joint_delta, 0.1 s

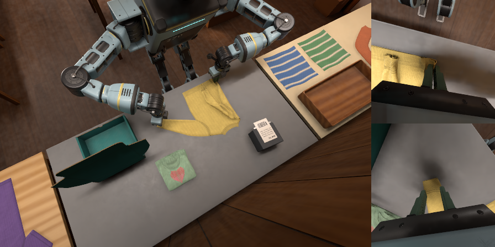R joints 123 65 -107 120 85 -77 3, 432 -309 46, 0 1 -100, -80 60 1, 34. L joints 114 33 -104 130 75 -79 100, 342 102 15, 0 -2 -100, -1 100 -2, 5. Torso joints 371. Base. Camera 783 -379 956, -28 18 -94, 49 87 2

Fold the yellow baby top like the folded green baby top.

R500500500499500500500500 L498497496497496498502503 B500500500
